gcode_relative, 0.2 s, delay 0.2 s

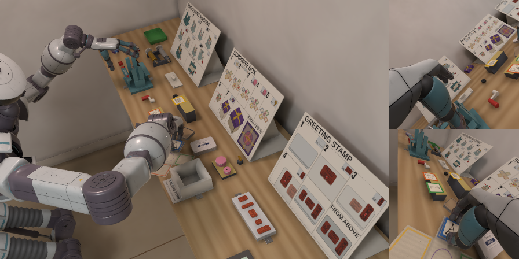R 719 -94 877, -1 12 -99, 69 72 9, 32, tips 21 30 153, 33 81 154, 9 83 155. L 659 378 1045, 42 -1 -91, -85 34 -40, 119, tips 21 14 152, 30 -130 154, 6 -130 154. Camera 441 -1375 2011, 21 74 -64, 92 -38 -12

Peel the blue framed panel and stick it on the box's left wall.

T1 G91 G1 X0.0 Y0.0 Z0.0 A0.0 B0.0 C0.0 S38.1
T1 M100 (thumb) 0.3 -1.0 0.0
T1 M100 (middle) 0.0 1.8 0.0
